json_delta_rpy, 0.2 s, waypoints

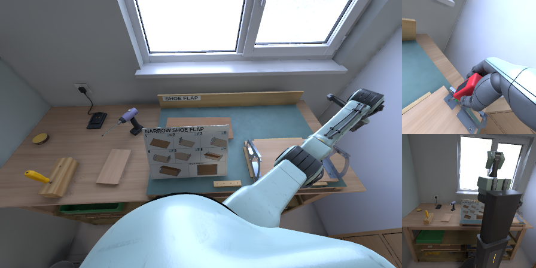R 313 -799 231, 0 1 -100, 5 -100 -1, 36, tips 20 28 149, 32 83 150, 9 83 150, -13 51 67. Base. Head -20 52. Camera 101 -26 799, 57 -20 -79, -34 -94 0

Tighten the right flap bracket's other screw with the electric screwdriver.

{"arm": {"position": {"x": 0.0, "y": -0.3, "z": -2.3}, "grip": 0.18, "thumb": {"thumb_x": 4.6, "thumb_y": 38.1, "thumb_z": -13.1}, "index": {"index_x": -2.4, "index_y": -18.6, "index_z": -5.2}, "middle": {"middle_x": -1.3, "middle_y": -19.6, "middle_z": -7.9}, "ring": {"ring_x": 0.1, "ring_y": -0.8, "ring_z": 0.5}}, "head": {"pan": -0.1, "tilt": 0.0}}
